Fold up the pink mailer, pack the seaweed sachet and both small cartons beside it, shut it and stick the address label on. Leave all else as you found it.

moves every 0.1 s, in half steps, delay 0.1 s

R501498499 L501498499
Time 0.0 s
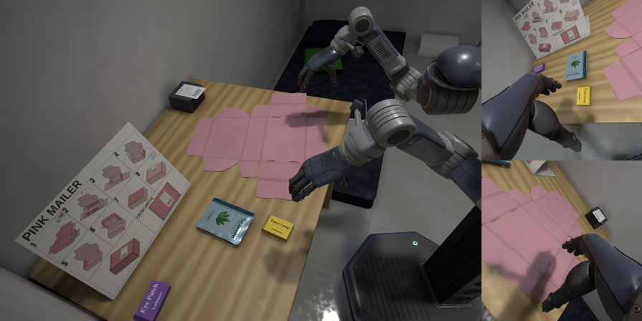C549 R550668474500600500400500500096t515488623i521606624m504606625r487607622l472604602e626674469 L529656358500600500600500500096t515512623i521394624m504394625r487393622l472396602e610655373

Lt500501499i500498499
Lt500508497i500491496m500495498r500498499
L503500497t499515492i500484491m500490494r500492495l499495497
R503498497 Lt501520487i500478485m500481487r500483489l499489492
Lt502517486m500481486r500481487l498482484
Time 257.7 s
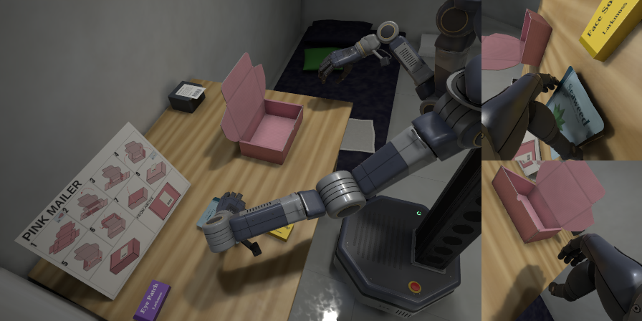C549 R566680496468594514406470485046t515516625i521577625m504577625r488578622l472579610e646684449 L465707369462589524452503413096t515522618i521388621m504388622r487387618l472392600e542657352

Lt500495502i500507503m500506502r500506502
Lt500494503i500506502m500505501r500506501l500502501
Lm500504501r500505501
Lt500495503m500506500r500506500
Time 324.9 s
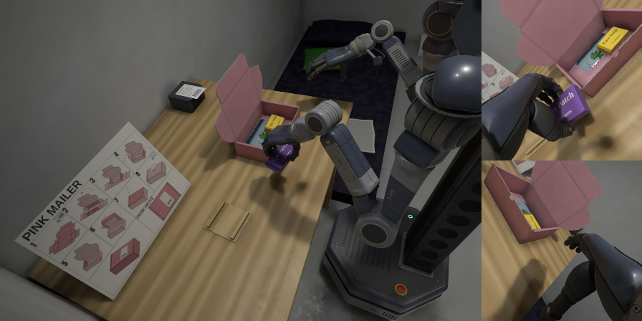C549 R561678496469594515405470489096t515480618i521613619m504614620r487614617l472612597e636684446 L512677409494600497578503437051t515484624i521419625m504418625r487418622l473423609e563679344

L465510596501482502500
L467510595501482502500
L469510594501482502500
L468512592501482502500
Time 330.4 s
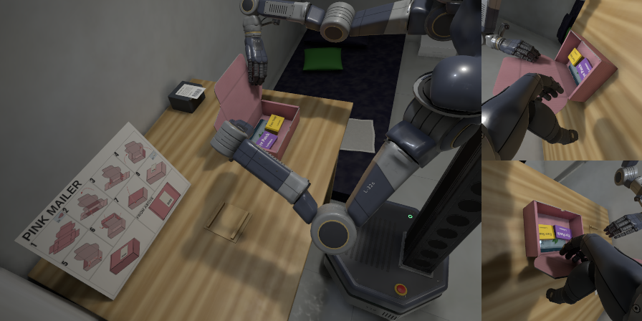C549 R493667498467594501537514408068t515505624i521588625m504588625r487589622l473591609e566623493 L477670410467591526451507413074t515498624i521408625m504409625r488408622l473408608e533654330

L473494517489536505500
L470496525486534504500
L469496528486534504500
L470496525486534504500
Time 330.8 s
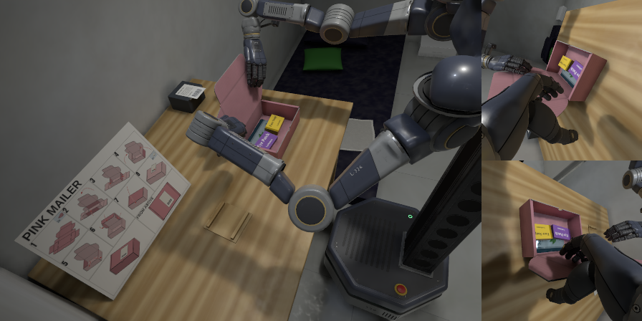C549 R492667497467594501537514408068t515505624i521588625m504588625r487589622l473591609e565624492 L471669414471592527429498430074t515498624i521408625m504409625r488408622l473408608e522643337

L470496525489534505500
L471494527489534505500
L472496524487532506500
R506500499 L474496521489530505500
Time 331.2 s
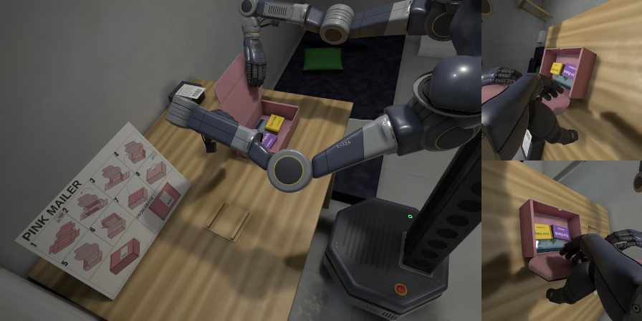C549 R492667497467594501537514408068t515505624i521588625m504588625r487589622l473591609e565624492 L463668419476594526413491451074t515498624i521408625m504409625r488408622l473408608e513631353

L480496524490526502500
L501496539493516503500
L523496553497506503500
L532498560
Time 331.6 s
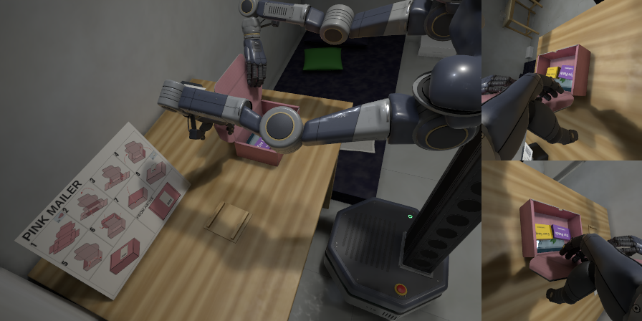C549 R493668498467594501537514408068t515505624i521588625m504588625r487589622l473591609e566624492 L461668427478595524407486467074t515498624i521408625m504409625r488408622l473408608e511619372

L534500559500500500500
L524500537
hold
hold
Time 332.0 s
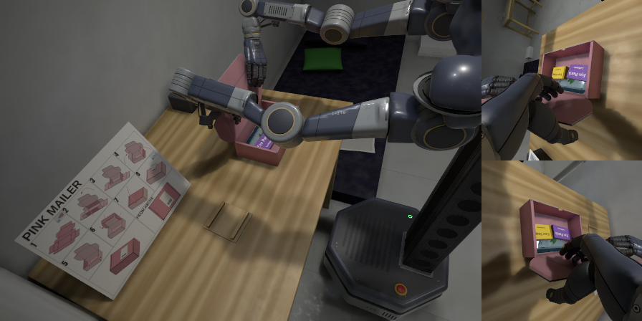C549 R493668498467594501537514408068t515505624i521588625m504588625r487589622l473591609e565624492 L466668438478595524406486467074t515498624i521408625m504409625r488408622l473408608e513620377

hold
hold
R505498497
R507498497 L508498498
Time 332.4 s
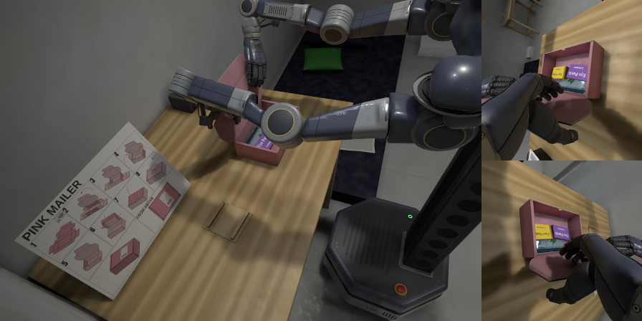C549 R493668497467594501537514408068t515505624i521588625m504588625r487589622l473591609e565624492 L466668437478595524406486467074t515498624i521408625m504409625r488408622l473408608e513621377

hold
L505498497
R505498497
hold
R507498497500502500500t500504500i500496500m500496500r500496500l500496501 L505498497500498500500t500496500i500504500m500504500r500504500l500505501e499494498
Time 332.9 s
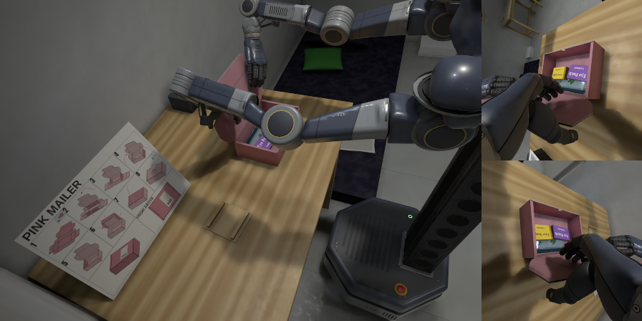C549 R493668497467594501537514408068t515505624i521588625m504588625r487589622l473591609e566625492 L466668437478595524406486467074t515498624i521408625m504409625r488408622l473408608e513621376

R516494492496512502500t500512500i500488500m500488500r500489500l500488501 L515494493504488498500t500488500i500512500m500512500r500512500l500513501
R527490487491524504500t500512500m500488500r500488500l500488500 L525488488509476496500i500512500m500512500r500512500
R528488489487530506500t500511500i500488500m500488500r500488500l500490499 L526488486515470493500t500489500i500512500m500512500r500512500
R524488495485532507500t500499500i500501500m500501500r500495500l499502500 L520488486515470493500t500505500i500512500m500512500r500512500l499507499
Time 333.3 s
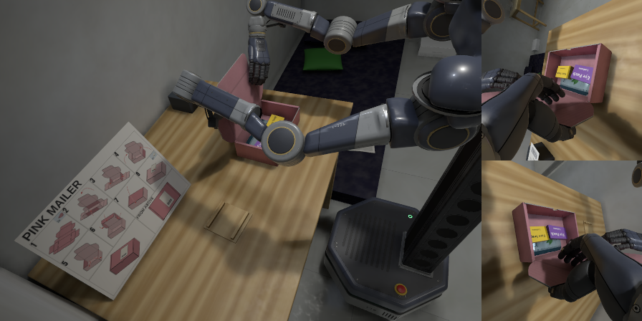C549 R496666496465594501525510404047t515515624i521577625m504577625r487578622l473580609e570635494 L469666436477594525411490455054t515488624i521420625m504420625r488419622l473421610e512625367

R520490500485532507500t501504500i500499500m500502500l499499500 L514490487515468493500t501498500i500501500m500500499r500504500l499499500
R515492500485532507500t502510498i500498499m500502499r500498499 L511490490515468493500t502491499i500500499m500498499l499500500
R515492491485532507500t502515498i500494499m500498499l499500500 L514492491515468493500t502481498i500502499m500497499l499501500
R516492486485534507500t503516497i500491498m500493499r500497499l499498500 L520492495515466493500l499501500e521536455
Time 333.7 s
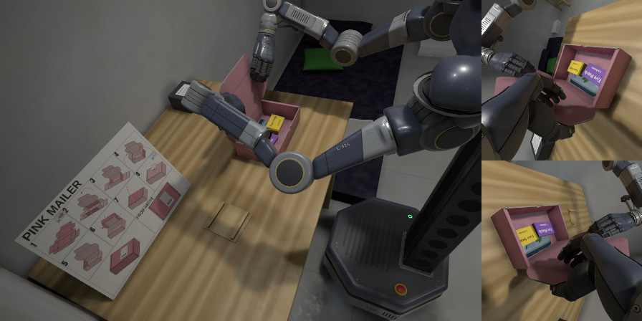C549 R500664495461592500501500400039t514521624i521574625m504577625r487575622l474580609e577647494 L472664434475592529424500435045t514484624i521425625m504423625r488425622l474420609e515635355

R513492481487534506500t502512498i500492499m500493500 L522492501513466494500t502485497i500509499m500507499r500504500
R509492476487532506500t502510498i500493499m500493500l498498500 L523492507513468494500t502488498i500508499m500508500r500507500l498502500
R505494473485532507500t502510498i500495500m500495500r500499500l498498500 L522492514515468495500i500507499m500508500r500507500l498501500
R502494471485532507500t501511498i500496500m500496500r500499500l499498500 L522494519515468495500t501490498i500505499m500506500r500506500l499501500
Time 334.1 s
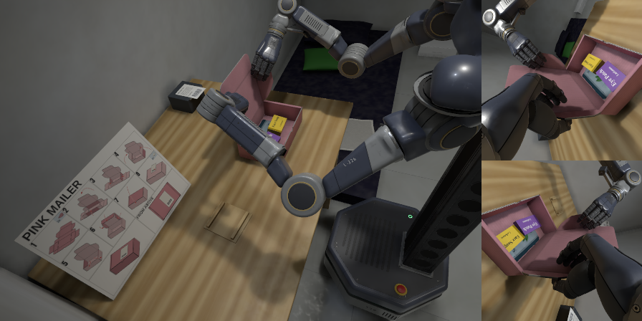C549 R502663491457590501475490404023t515528623i521565624m504569624r488572621l474579609e583658490 L476663434471590531443510418025t515473623i521434624m504430624r488430622l474422609e520643346

R497494466487530506500i500496500m500496500 L524494524515470493500t501489498i500504500m500505500r500505500l499502500
R493494461487526506500t499493502i500506502m500502501r500498501l500493500 L525494530513472494500t499505502i500494502m500498501r500499500l500506500
R487496458492518506500t499490502 L522496538507482497500t499507502r500496500
R488498468t499490502i500507501 L516498530t499508502
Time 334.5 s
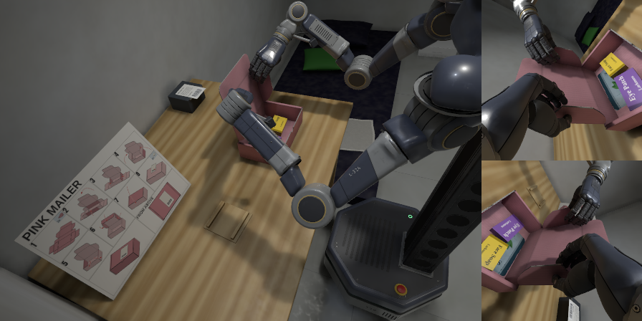C549 R501662484453588502456479413024t515526624i521565625m504567625r488571622l473574609e588666483 L480662440468588534464521409025t515474624i521435625m504433625r488433622l473426609e525651343

R493500485
Rt501501500
Rt502504500 Lt501497500
R503498501500500500500t502505499 L502498499500500500500t502496499
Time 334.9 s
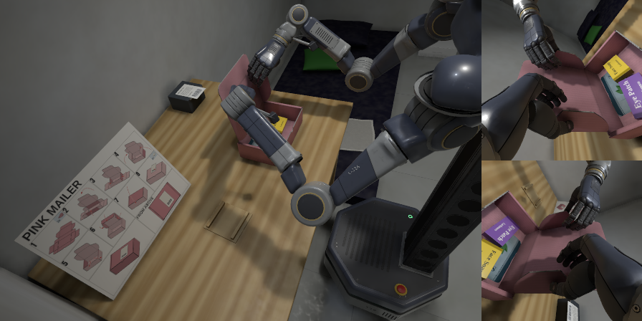C549 R499661482453588503454479414036t514518625i521569625m504569625r488570622l473572609e588667481 L482661443468588533464521409035t514481625i521431625m504431625r488430622l473428609e525652345

R498500496t502507499 L503498505t502495499
R491502486t502507499 L506502517t502494499
R497500495500496500500t502508499 L504502509501502502500t501493499
R516500519502492499500t502508499 L496500478499506503500t501492499
R524488537502494499500t502508499 L490488459498506501500t501493499
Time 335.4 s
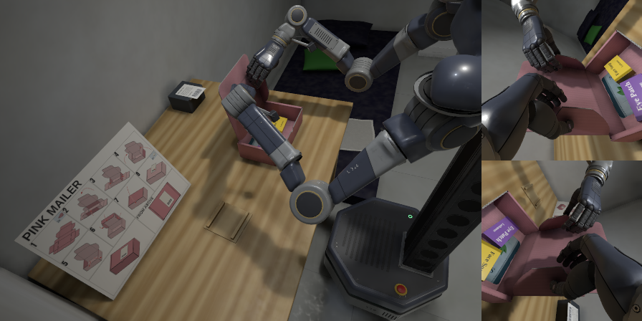C549 R499662481453588503455479413033t515521625i521569625m504569625r488570622l473572609e587666481 L482662444467588534464521409033t515479625i521431625m504431625r488430622l473428609e525652346

R520468539500500500500t501506499 L485468458
R515446537498504501500 L481444465502496499500
R508428536496510502500 L478428471504490498500e481464487
R504438527496510502500t499499500 L483438482504490498500t500501500
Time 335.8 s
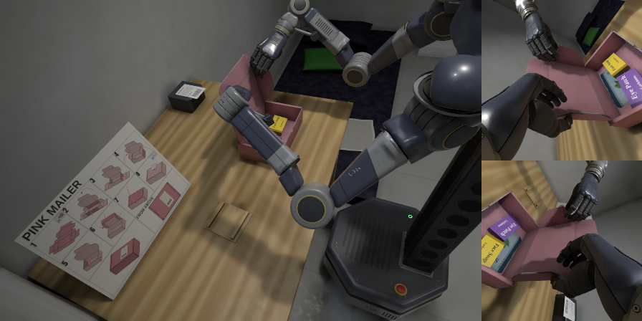C549 R502655489453588502456479413026t516528624i521569625m504569625r488570622l473572609e586663486 L478655436468588534463521410027t516473624i521431625m504431625r488430622l473428609e524649342

R503470512t499496501 L492470493t499503501
R502494504 L499494498
hold
Lt500501500
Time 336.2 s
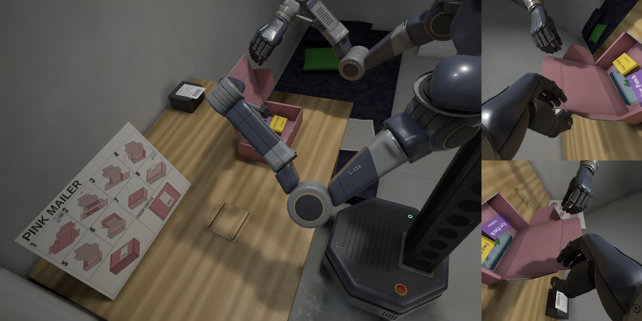C549 R503647493452588503452477415028t516526624i521569625m504569625r488570622l473572609e584659488 L475647433467588534467523408029t515475624i521431625m504431625r488430622l473428609e522645341

hold
hold
R502500499
R500500500 L501498502
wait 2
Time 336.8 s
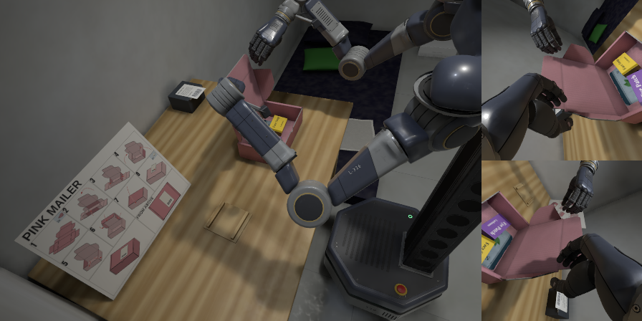C549 R502647493453588503452477415029t515525625i521569625m504569625r488570622l473572609e584659488 L475647433467588534467523408030t515476625i521431625m504431625r488430622l473428609e522645341

hold
R508478490491518495500t500491500i500508500m500508500r500508500l500508500 L535510481490500493500t500507500i500493500m500493500r500493500l500493500
R514458478482538491500 L569524464483500486500
R518450472482544489500m500507500 L582526458480500485500e517508470
R516452473482544489500 L579530461478500486500e516506473
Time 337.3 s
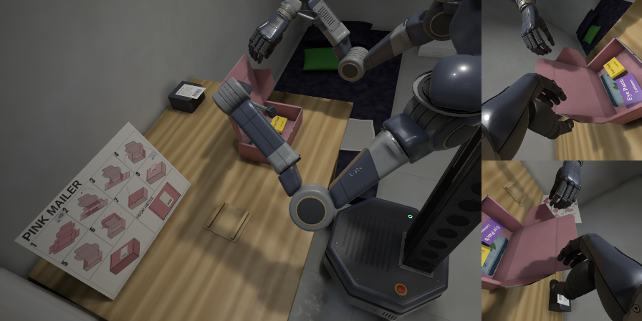C549 R504643491456590504440474424041t515519625i521575625m504575625r488576622l473578609e583660487 L482650429471592528468518407040t515480625i521426626m504426625r488425622l473423609e524646338

R503460479483544488500 L563548473481502487500e517516483
R490470483483544488500 L548570489484506490500e519526493
R475478485486544489500 L540582497487508491500e522532501
R466484485490546492500 L537584498488508492500e525532502
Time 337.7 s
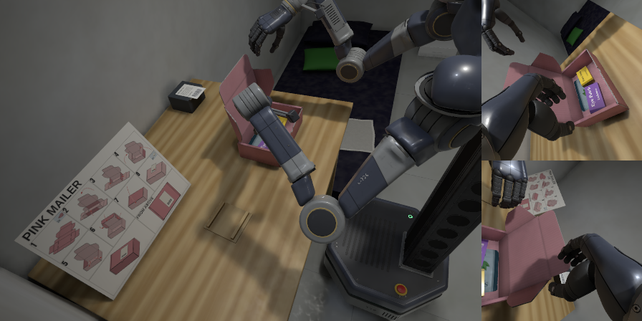C549 R505635486466594505416472453046t515516625i521577625m504577625r488578622l473579609e579658484 L497661423480597515467508406044t515483624i521424625m504424625r488423622l473421609e528650334

R462488485491546491500 L536584497488508492500e524530504
R462490485491546491500 L534582497488508492500e522528505
R461490487491546491500 L518574501e520524506
R461490487490546492500 L502562504
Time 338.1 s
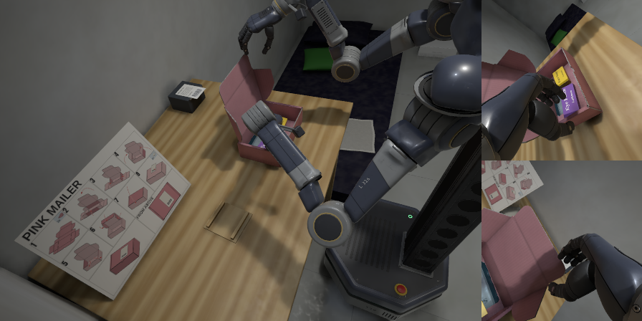C549 R496632483476597507403477488046t515516625i521577625m504577625r488578622l473579609e573653479 L505680422487599507462501408044t515483624i521424625m504424625r488423622l473421609e534657334

R461490487490548492500 L495556504
R461490487491548491500 L495552503
R461488487491546491500 L498530501
R465494487491542491500 L500508500
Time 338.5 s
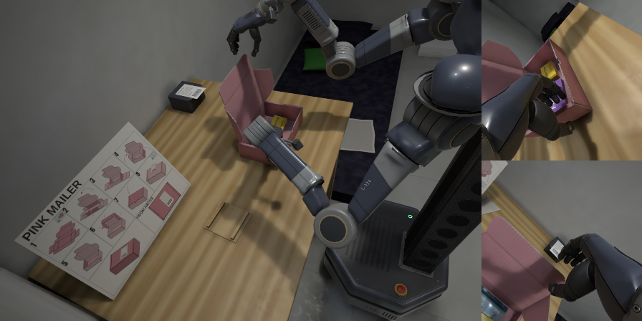C549 R487630480486599506404485525046t515516625i521577625m504577625r488578622l473579609e566645474 L504694423488599506462501408044t515483624i521424625m504424625r488423622l473421609e538662335

R481516491493528494500
R497540495497512499500
R508554498500504500500
R510552498
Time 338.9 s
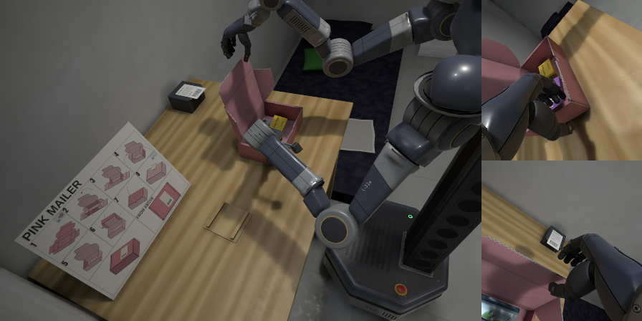C549 R482634478492600504412492546046t515516625i521577625m504577625r488578622l473579609e563641470 L504695423487599506462501408044t515483625i521424625m504424625r488423622l473421609e539662335

R508532498
R504510500
hold
hold
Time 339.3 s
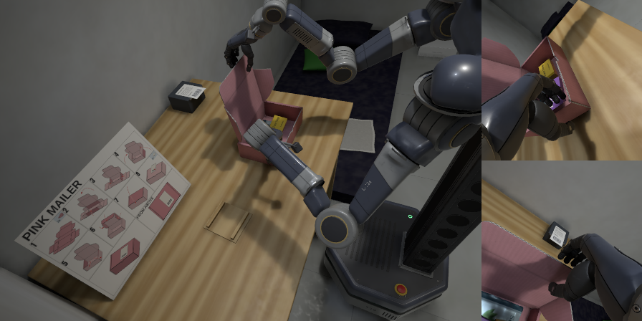C549 R483641477492600504412491547046t515516625i521577625m504577625r488578622l473579609e566647469 L504695423487599506462501408044t515483625i521424625m504424625r488423622l473421609e539662335

L503498501
hold
L501498502
R503498501 L501498502
hold
L503498501
hold
Rt500505500i500496500m500496500r500495500l500495500 Lt500495500i500505500m500504500r500505500l500505500
Rt500506500i500495500m500495500l500494500 Lt500494500m500505500
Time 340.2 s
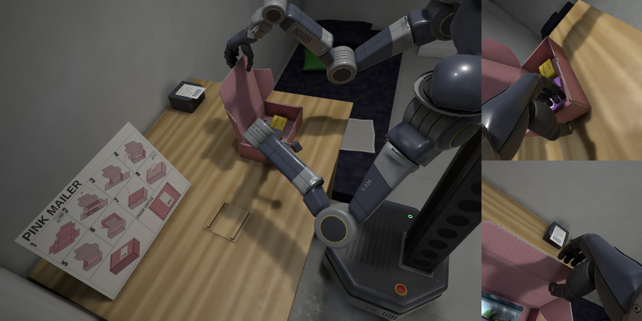C549 R483641478492600504412491546046t515516625i521577625m504577625r488578622l473579609e566647469 L504695423487599506462501408044t515483625i521424625m504424625r488423622l473421609e538662336

Rm500495500r500494500l500494500 Li500505500m500505500r500505500l500505500
Rt499505500i500495500m500495500r500494500l500494500 Lt500495500i500505500m500505500r500506500l500505500
Rt499504500i500496500m500495500r500494500l500495500 Lt500496500i500505500m500505500r500505500l500505500
Rt500504500i500496500m500495500r500494500l500495500 Lt500496500i500505500m500505500r500506500l500505500
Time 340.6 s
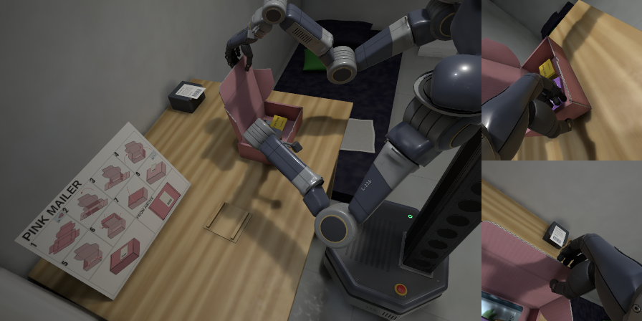C549 R483641478492600504412491546034t515522625i521572625m504572625r488571622l473572609e566647469 L504695423487599506462501408032t515477625i521430626m504430625r488429622l473427609e538662336

Rt500505500i500496500m500495500r500494500l500495500 Lt500495500i500506500m500505500r500506500l500505500
Rt500505500i500496500m500495500r500494500l500496500 Lt500495500i500505500m500505500r500506500l500505500
Rt500505500i500496500m500495500r500494500l500496500 Lt500495500i500506500m500505500r500506500l500505500
Rt500505500i500495500m500495500r500494499l499496500 Lt500495500i500506500m500505500r500506500l500505500
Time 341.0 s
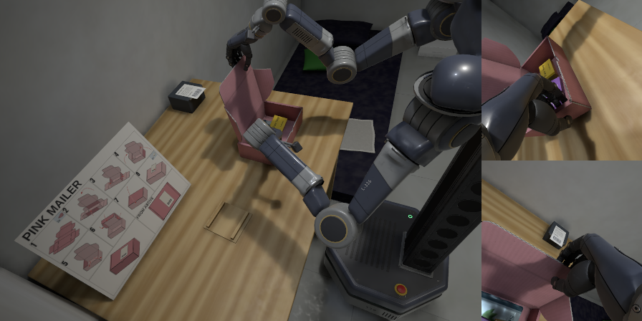C549 R483641478492600504412491546023t515528625i521566625m504565625r488564622l473566609e566647469 L504695423487599506462501408020t515471625i521437626m504436625r488437622l473434609e538662336

Rt500505500i500496500m500495500r500494499l499496500 Lt500495500i500506500m500505500r500506500l500504500
Rt500505500i500495500m500495500r500494500l500496500 Lt500495500i500506500m500505500r500506500l500504500
Rt500505500i500495500m500495500l500495500 Lt500495500i500506500m500505500r500500499l500504500
Rt500505500i500495500m500495500r500495500 Lt500499500i500501500m500505500l500504500
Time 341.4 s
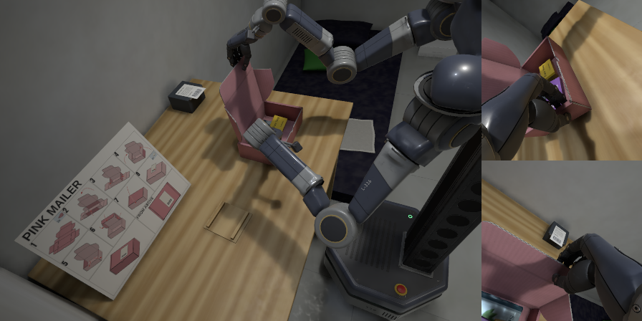C549 R483641478492600504412491546011t515534625i521561625m504559626r488556621l472561609e566647469 L504695423487599506462501408008t515466625i521443626m504442626r488443623l473439609e538662336

Rt500505500i500495500m500494500l500496500 Lt500494498i500504498m500501499r500503499l500507500
Rt500501500i500495500m500494500r500499499l500495500 Lt501486495i499507497m500502498r500502499
Rt500500499i500495500l501500500 Lt502479492i499511496m500504497
Rt500505499i500498500m500499500r500499499l501500500 Lt502478491i499511495m500505497r500503499l500501500
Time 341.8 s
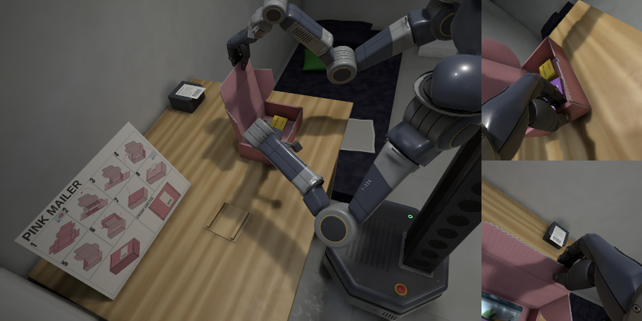C549 R483641478492600504412491546003t515536625i521555626m504553626r487554622l472557609e566647469 L504695423487599506461501408006t515465625i521445626m504443626r487443622l473446609e538662336

Rt501514496i500497498m500499498l501499500 Lt502479492i499511495m500506497r500502499l500502499
Rt502521493i500494496m500497497l500499500
Rt502523491i499492496m500494496r501497499 Li499511496r501503499l501502499
Rl500497499 Lm501505498r501502499
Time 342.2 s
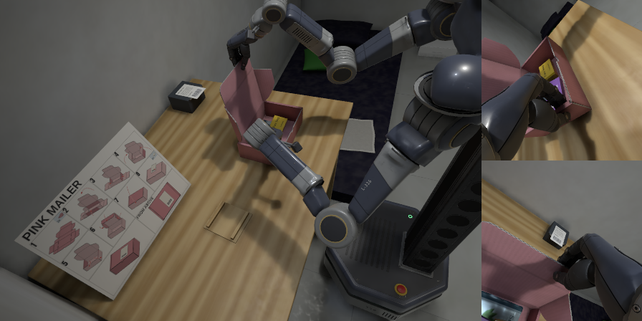C549 R483641478493600504412492546000t515538625i521552624m504553625r487554622l473557610e566647469 L504695423487599506461501408005t515464624i521445625m504444625r487443621l472446609e538662336

Rr501496498
Rl501497499
Rt503521492i500493497
hold
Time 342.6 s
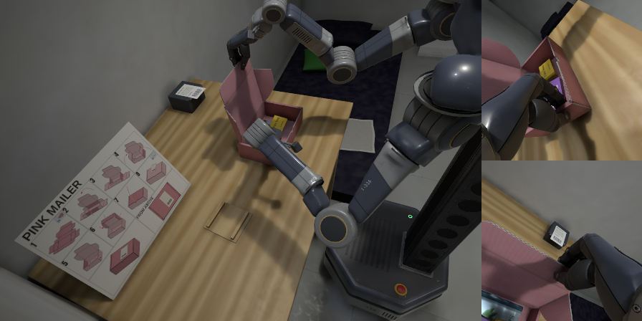C549 R483641478493600504412492546000t515539624i520552624m504552625r488554621l472557609e566647469 L504695423487599506461501408005t515464624i521445625m504444625r488443621l473446609e538662336

R505498502502502504500
R516500497508502518500
R526502490517502532500
R533504487519502537500
